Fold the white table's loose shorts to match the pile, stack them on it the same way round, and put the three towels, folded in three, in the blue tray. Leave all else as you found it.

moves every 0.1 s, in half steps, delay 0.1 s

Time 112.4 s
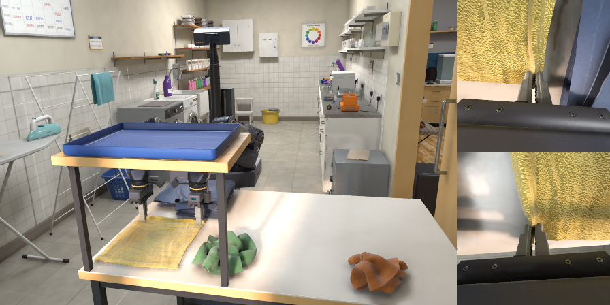C516 R415653573500600500476500403005e415580650 L470653560499600499524501597004e495578633

hold
R501494506500502502500 L504492503498500500500
R501482506498502502500 L504480503496500499500
R499470506493500503500 L504468503494500501500e493476513
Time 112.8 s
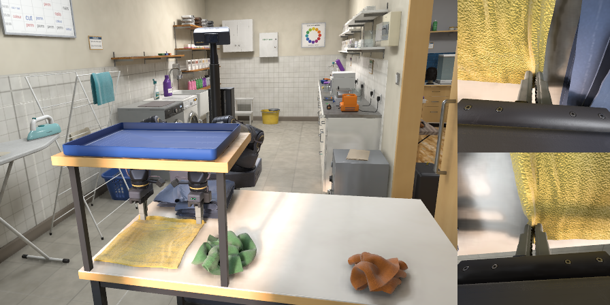C516 R415652573500600499476499403005e415579651 L470652560499600499524502597004e495577633

R499462504491500502500 L502460500492500500500
R499458504491500502500 L502460500492500500500
R499462504493502503500 L502462500492500500500
R499464504493502503500 L502464500493500503500
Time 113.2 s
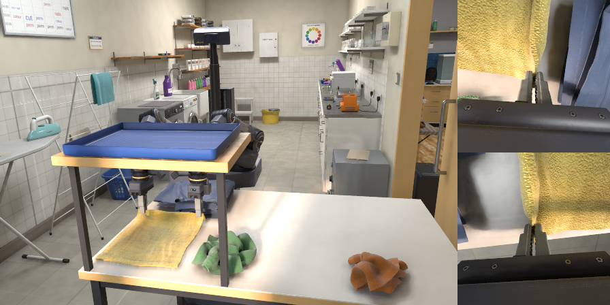C516 R415645573499600493476493403005e414571654 L470645560498600493524507597004e494571637

R499470504493500503500 L502470502493502503500
R500482502 L502484502
hold
hold
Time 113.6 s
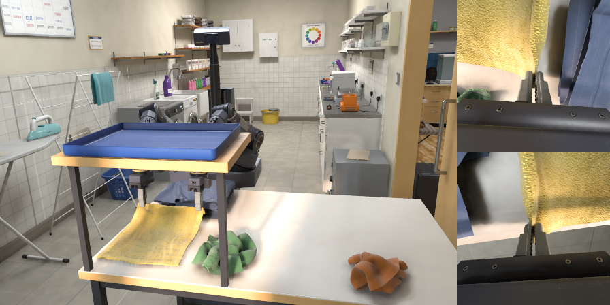C516 R415640574497599490475490404005e413566657 L470640560497599490525511596004e495565639

hold
hold
R501482504493500503500 L504480503494500501500
R501462506487500504500 L503462505485500503500
R502438511478500506500 L504440509478498506500
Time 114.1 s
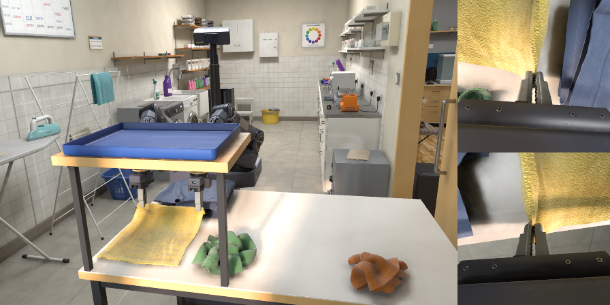C516 R415639573497599488475488404005e413564657 L470639559497599489525512596004e496564640

R500426510472500507500 L504428511474498507500
R500420508470500509500 L502420509470500507500
R500420508472500509500 L503418507470500507500
R501418506476500508500 L503418507477500506500
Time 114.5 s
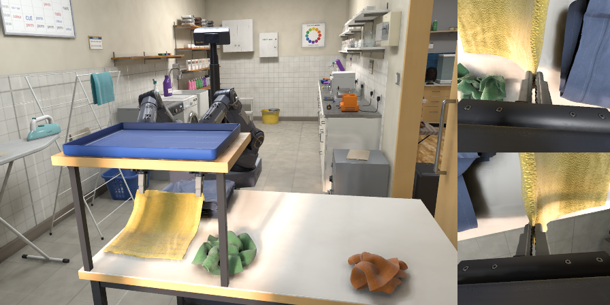C516 R415625575493595471476470408005e412550668 L470625561492595471523530592004e498549651

R503414507483500505500 L505416507483500503500
R501416506491500502500 L503416507489500502500e507476530
R501416506496500501500 L503416505494500501500
R501414504496502501500 L501414504
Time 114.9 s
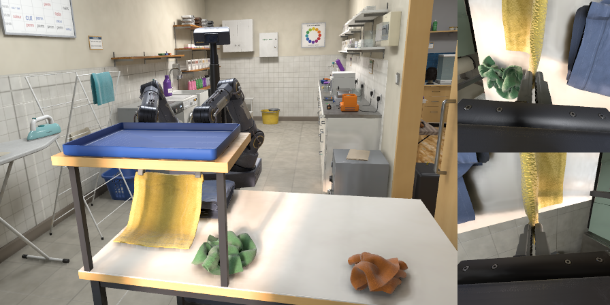C516 R416607576490590459478457412005e413541677 L471607562489590458522543587004e502540660

R501412504 L503412505498500500500
R499412504498500502500 L501412504496500501500
R501412504 L501412504
R501414504498500502500 L503414505
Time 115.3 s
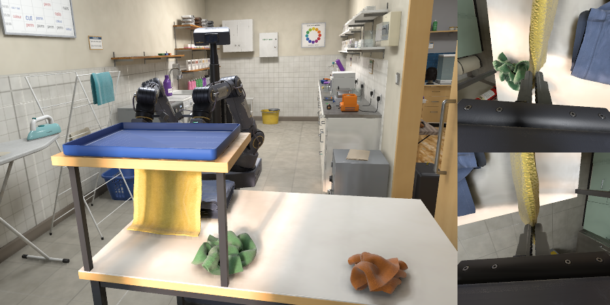C516 R416589577489589457478455413004e414539680 L471589563488589457522545586004e504537662

R501416504496500501500 L504416503498500500500
R501432504 L502432502496500499500
R499448504498500502500 L502448502
R500472502 L502472502
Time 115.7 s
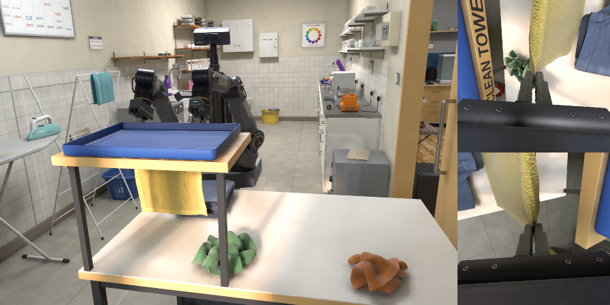C516 R416572577489589455478454414004e416539680 L471572563488589455522546586004e505538661

L502490502
hold
hold
hold
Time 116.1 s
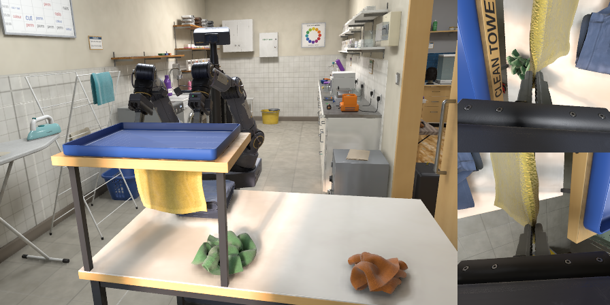C516 R416569577489588455478453414004e417539679 L471569563488588455522547586004e505539660

B500503500
B500510500
B500519500
B501529500
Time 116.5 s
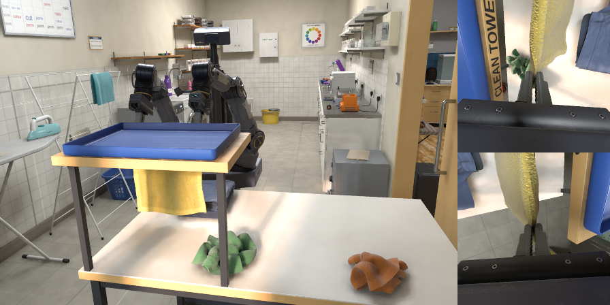C516 R417569577489588455478453414004e419539679 L472569563489588455522547586004e506538660

B501539500
B501547500
B501553500
B502559500
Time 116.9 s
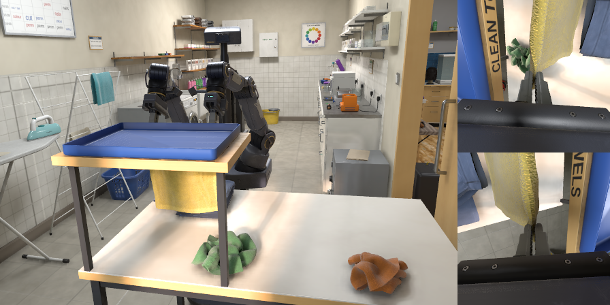C516 R433569573489588455478453414004e434539674 L487569559488588455522547586004e521538656

B502564500
B502567500
B502570500
B502571500
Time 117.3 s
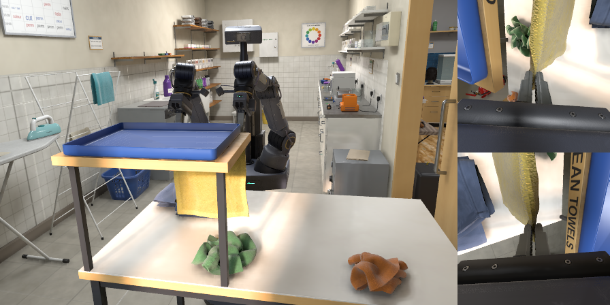C516 R458569566489588455478453414004e459539668 L513569552488588455522547586004e547539649

B501569500
B501567500
B501563500
B502557500
